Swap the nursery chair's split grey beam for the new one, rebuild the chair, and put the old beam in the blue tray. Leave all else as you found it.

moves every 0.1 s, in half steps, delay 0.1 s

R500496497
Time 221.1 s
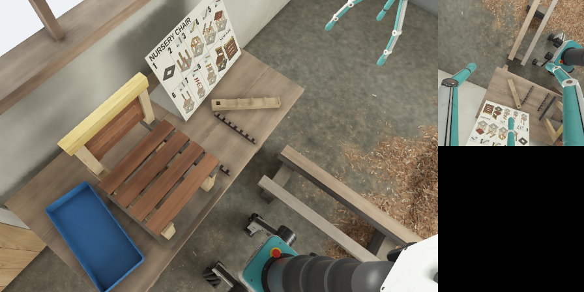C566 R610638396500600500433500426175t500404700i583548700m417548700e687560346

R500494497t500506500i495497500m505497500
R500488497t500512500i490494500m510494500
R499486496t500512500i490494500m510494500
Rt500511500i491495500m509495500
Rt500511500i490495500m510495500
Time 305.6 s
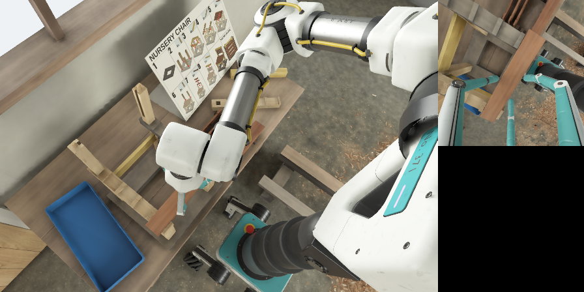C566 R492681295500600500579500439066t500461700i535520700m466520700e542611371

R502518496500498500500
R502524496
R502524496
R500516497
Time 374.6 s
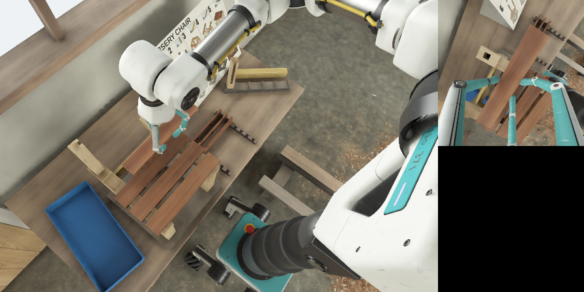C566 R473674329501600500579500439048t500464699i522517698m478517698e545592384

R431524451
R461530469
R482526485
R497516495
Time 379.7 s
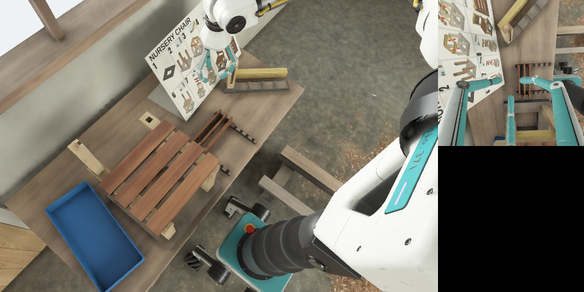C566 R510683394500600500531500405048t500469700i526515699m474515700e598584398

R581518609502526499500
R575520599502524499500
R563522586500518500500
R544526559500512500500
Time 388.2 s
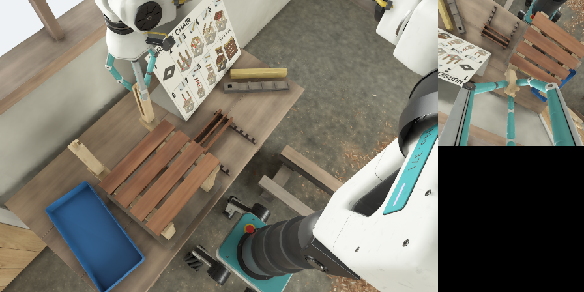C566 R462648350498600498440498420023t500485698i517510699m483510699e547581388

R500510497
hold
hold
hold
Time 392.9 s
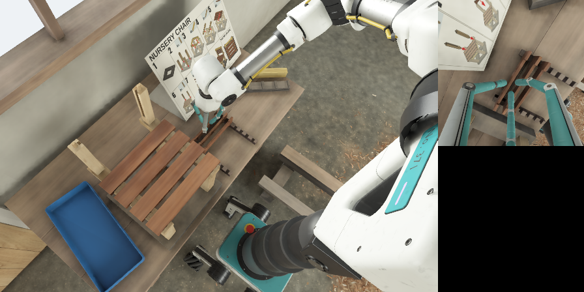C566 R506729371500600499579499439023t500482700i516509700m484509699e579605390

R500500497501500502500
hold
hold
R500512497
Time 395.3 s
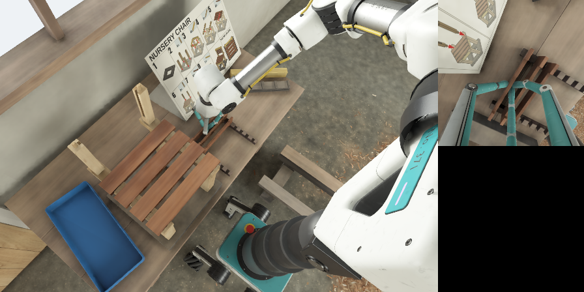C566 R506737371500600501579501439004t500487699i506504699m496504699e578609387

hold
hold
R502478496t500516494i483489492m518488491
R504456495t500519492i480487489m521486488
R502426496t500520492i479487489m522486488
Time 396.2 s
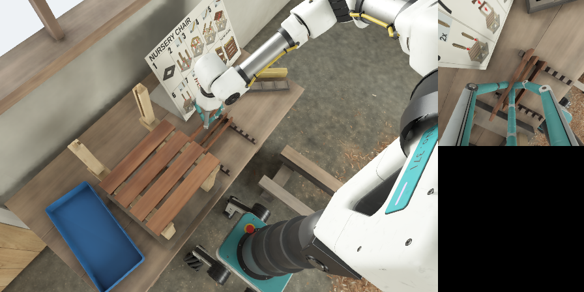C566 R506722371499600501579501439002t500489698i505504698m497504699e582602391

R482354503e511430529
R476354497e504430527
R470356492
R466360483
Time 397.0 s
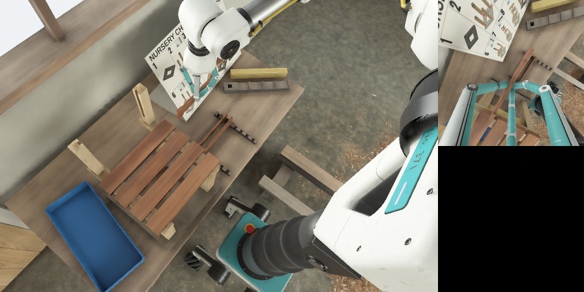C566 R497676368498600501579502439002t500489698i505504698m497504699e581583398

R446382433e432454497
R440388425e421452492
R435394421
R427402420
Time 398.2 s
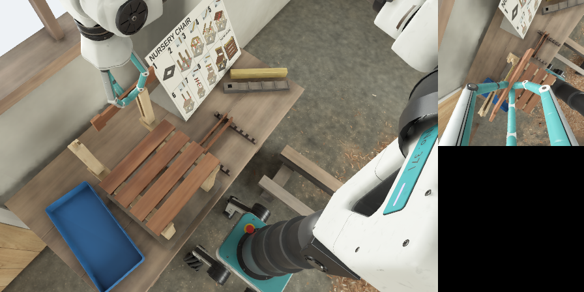C566 R454634333499600501579502439002t500489698i505504698m497504699e530565380

R463524479
R486522490
hold
R499504498500500503500
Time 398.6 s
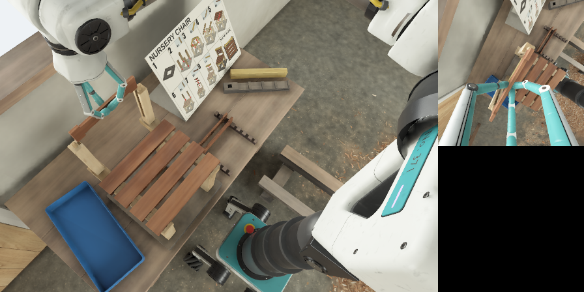C566 R448637329499600502579502439002t500489698i505504698m497504699e527566377

hold
hold
hold
R502500496
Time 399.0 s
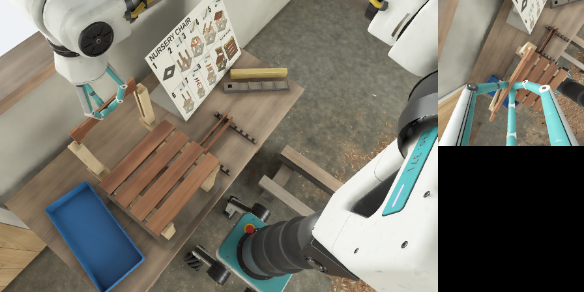C566 R447637330498600501579503439002t500489698i505504698m497504699e527567377

R502504496502502499500
R500508497502504499500
R499512496500504497500
R499512496
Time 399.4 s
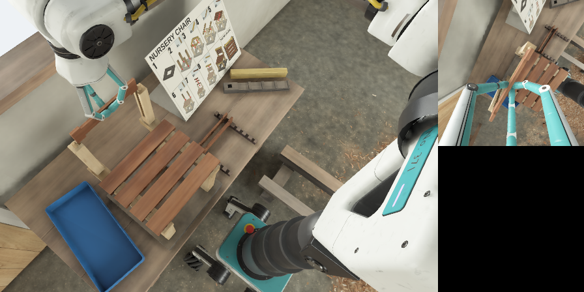C566 R447639329498600502579502438002t500489698i505504698m497504699e527567377

R500512497
R500510497
R500510497
R500510497
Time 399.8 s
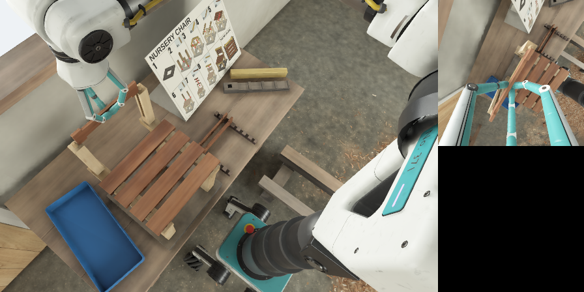C566 R447641329499600501578502438002t500489698i505504698m497504699e527569376

R500508497
hold
hold
hold
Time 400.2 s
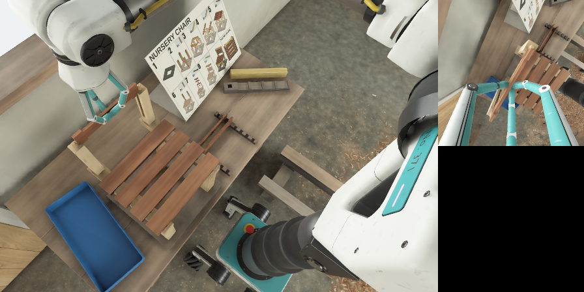C566 R447642329499600501578502438002t500489698i505504698m497504699e527569376

R500520497
R500542497502500499500
R499560496
R499562496503500498500
R499564496
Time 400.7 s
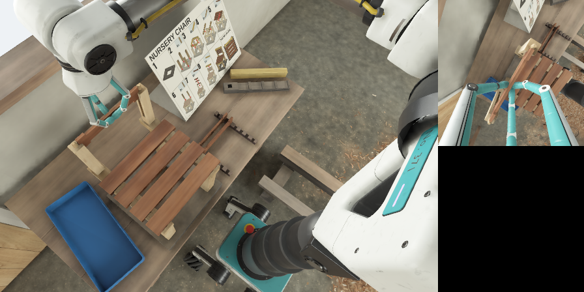C566 R447648329500600502578501438002t500489698i505504698m497504699e526572375

R500564497
R500566497502500499500
R500566497500500497500
R499560498
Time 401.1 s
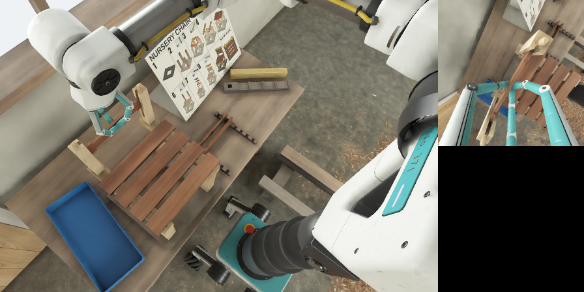C566 R447659329501600503578501438002t500489698i505504698m497504699e526578374

R500556497e495522489
R500542497502500499500e496516491
R500530497
R500516497
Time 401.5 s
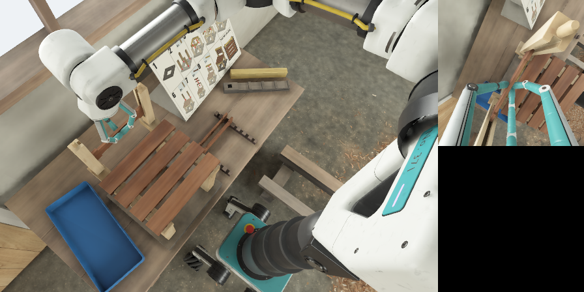C566 R447669330502600503578500438002t500489698i505504698m497504699e525582372

hold
hold
R500498497
hold
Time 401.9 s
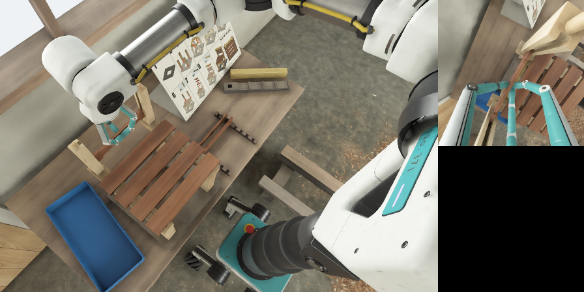C566 R447671330502600503578500438002t500489698i505504698m497504699e525583371

hold
Rt500509497i489493495m511492495
Rt500501500i500500501m500500501
Rt500499500i501500500m499500500
Rt500499500i501500500m499500500
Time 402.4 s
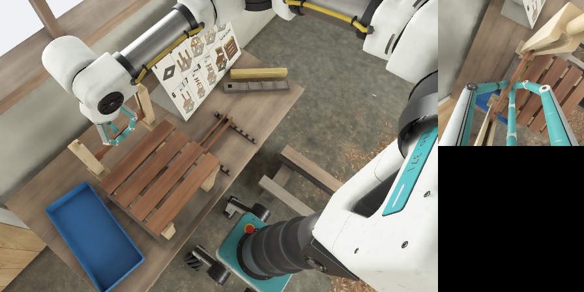C566 R447671329502600503578500438005t500488699i506505699m496505700e525583371

Rt500498499i501500499m498500499
Rt500498499i502501499m498501499
Rt500493500i508504500m490505500
Rt500494501m490504500
Rt500498501i506502501
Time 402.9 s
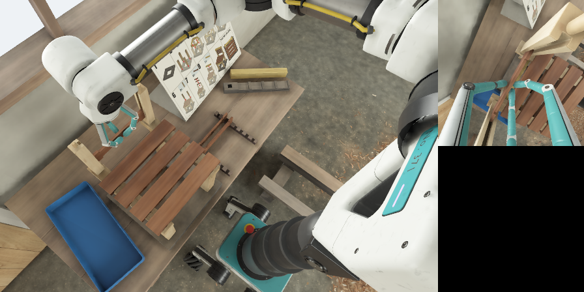C566 R447671329502600503578500438018t500481699i511508699m489509699e525583371

Rm497500500
R500488497t500502500
R500468497i501500500
R508450497
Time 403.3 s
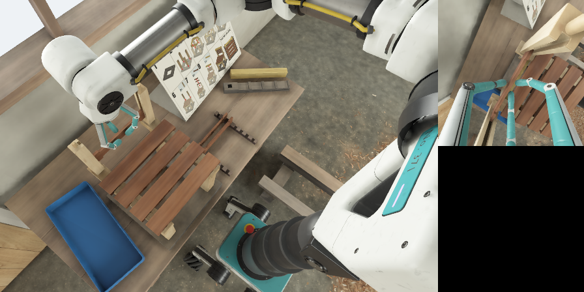C566 R447669329502600503578500438024t500482699i515509699m484509699e525583371

R520442493
R545448491
R578456489500498500500
R608468490
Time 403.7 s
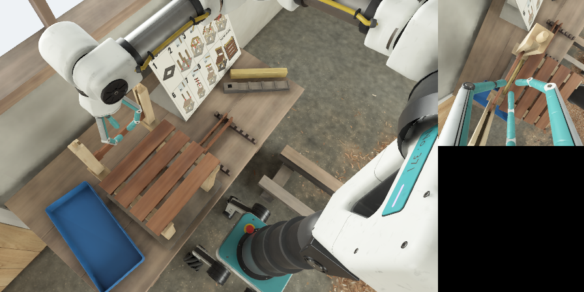C566 R453661329502600503578501438024t500482699i516509699m484509699e529579376

R627482494
R636498505497500500500e591500563
R633516519
R623536536
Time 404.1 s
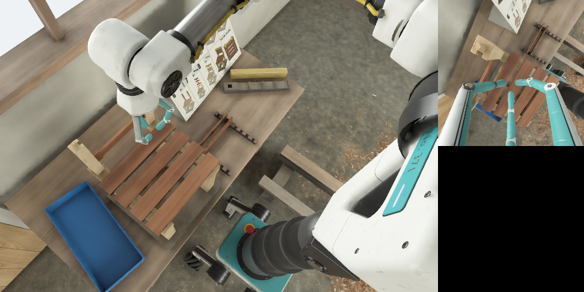C566 R474660329501600503579501438024t500482699i516509699m484509699e543579387

R612556551
R594574561499498498500
R579586567
R567596571
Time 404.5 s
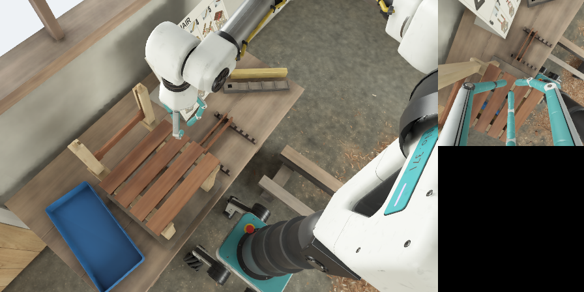C566 R491671339501600502579500439024t500482699i516509699m484509699e561583394

R558604569498500501500
R553610565
R549614563
R545616561
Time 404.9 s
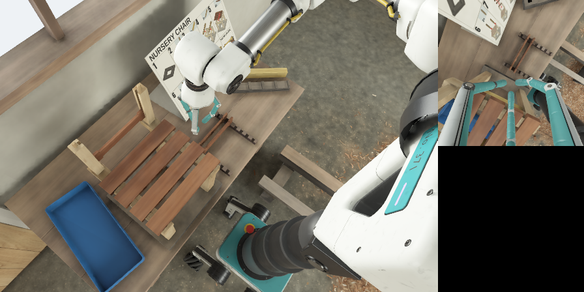C566 R500689350501600501579500439024t500482699i516509699m484509699e574590395

R544618559501498502500
R542620556e543532495
R541620555500498503500
R534618549
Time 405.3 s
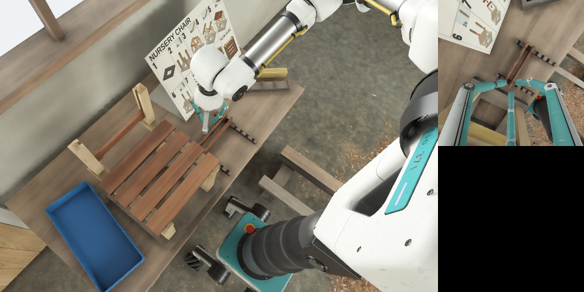C566 R507709360501600501579500439024t500482699i516509699m484509699e581596394

R529614541
R521600529
R513578515
R505550507
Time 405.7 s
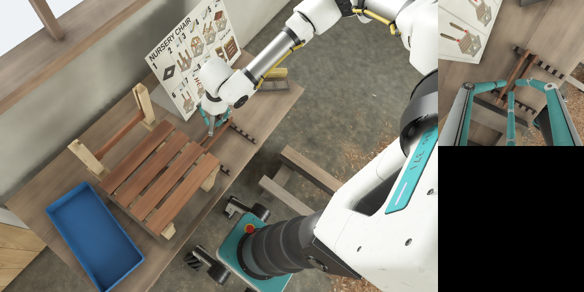C566 R511727366500600500580500440024t500482699i516509699m484509699e582602392

R503526500
hold
hold
hold
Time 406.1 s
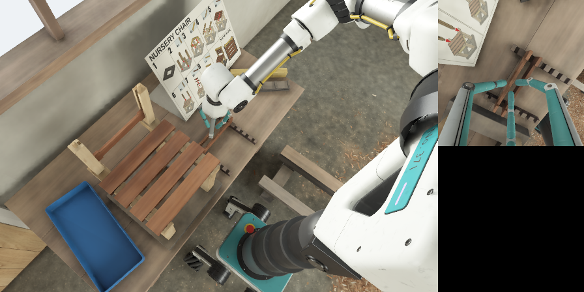C566 R511730367500600500580500440024t500482699i516509699m484509699e582604391

hold
R500510497
R502522499
R503532498
R503532498
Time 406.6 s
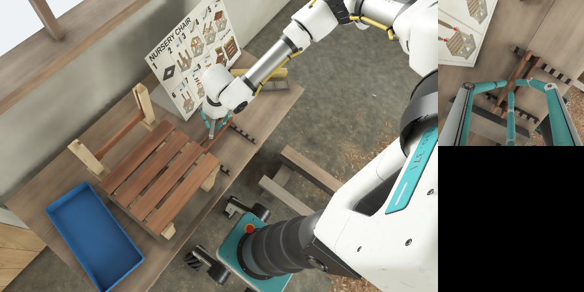C566 R511732367500600500580500439024t500482699i516509699m484509699e581605390

R502522496
R502512496
hold
Rt500502500i498499500m501499500
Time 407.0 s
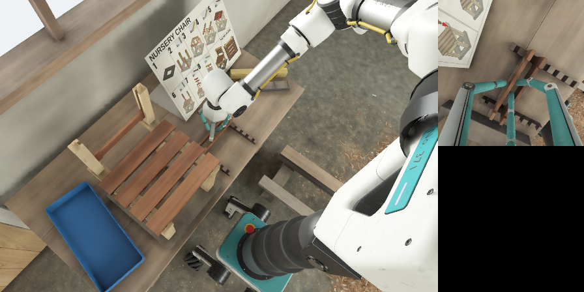C566 R512736367500600500580500440024t500482699i516509699m484509699e580607389

Rt500504500i496498500m503498500
Rt500504500i496498500
Rt500504500i496498500m503498500
Rt500504500i496498500m503498500
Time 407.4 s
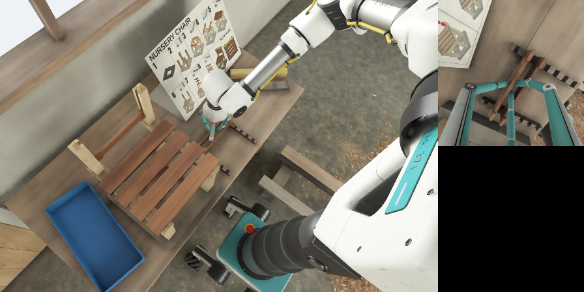C566 R512737367500600500580500440017t500485699i513507699m486508699e580607389

Rt500504500i496497500m503498500
Rt500499500i496497500m503498500
Rt500499500i495497500m499500500
Ri495496500
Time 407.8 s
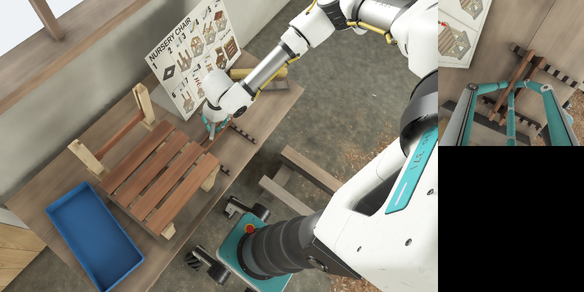C566 R512737367500600500580500440011t500487700i509506700m489506699e580607389

Ri495496500
Rt500504499i496496498m505498499
Rt500508497i491494495m510494497
Rt500512496i487491493m515492495
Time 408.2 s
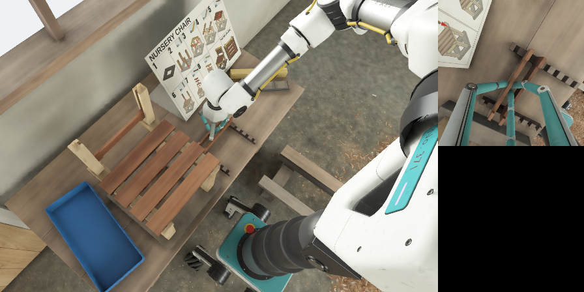C566 R512737367500600500580500440007t500486700i504504700m491505699e580607389

hold
Rt500512496
Rt500511496
hold
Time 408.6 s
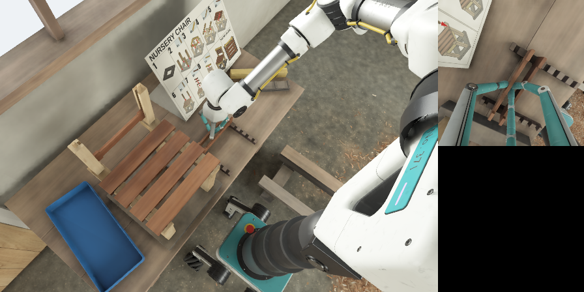C566 R512737367500600500580500440004t500488699i503504699m494504698e580607389

hold
R500478497500502500500t500516494i482487490m516490492
R500456497t500518493i479485488m519488490
R500424500t500519493m520488490
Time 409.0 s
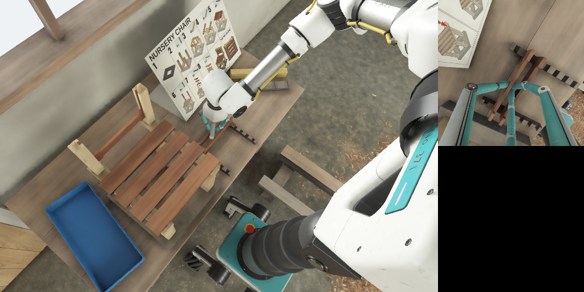C566 R512735367500600500579500439003t500488699i503504699m494504698e581606389

R497402500500500500500i479485488
R491380504e522436531
R485366506e517430532
R479358505e513428530
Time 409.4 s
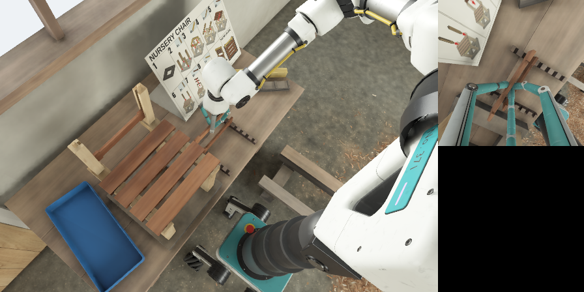C566 R511719367499600500579501439002t500489698i502504699m495504698e585597394

R473356504500500500500e511430526
R470356499
R464356494
R462358485
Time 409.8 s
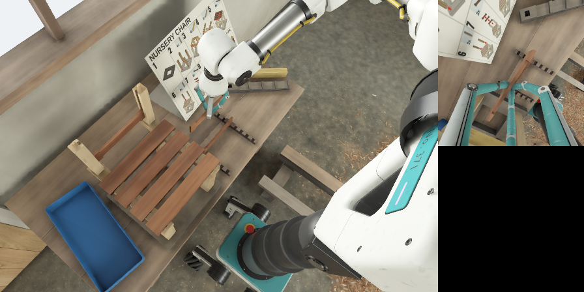C566 R507699368499600501579501439002t500489698i502504699m495504698e586588397

R457358477
R454362466
R451366458
R446372450500500500500e442444501
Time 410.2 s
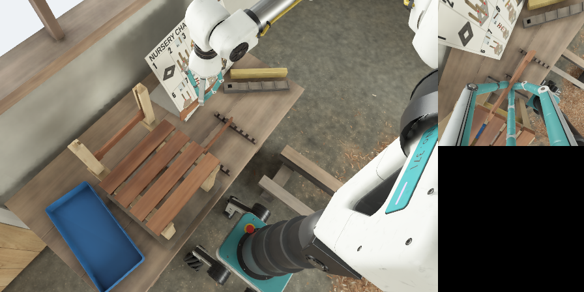C566 R500675365499600500579501439002t500489698i502504699m495504698e583580399

R438378443
R429386437
R423394432
R413402429
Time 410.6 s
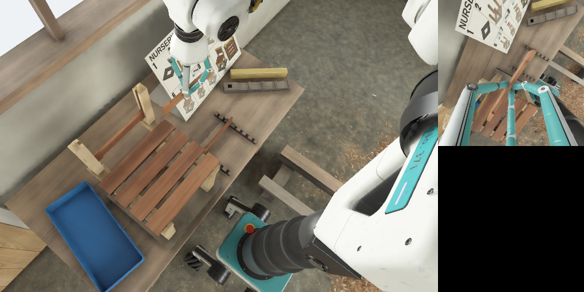C566 R489653356498600501579502439002t500489698i502504699m495504698e567569398

R407412426502500499500
R397422426
R391430425501500502500
R387444426
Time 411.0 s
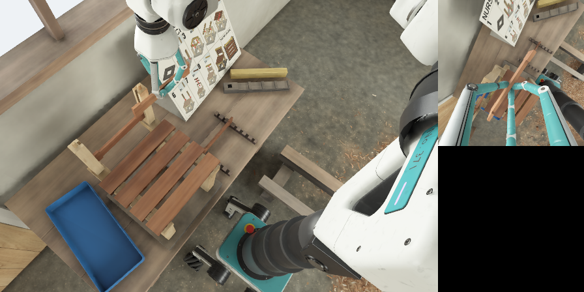C566 R475640346499600501579502439002t500489698i502504699m495504698e553565394

R383456428e394476435
R392478434e401486432
R407496443e421498440
R436516462e449510458
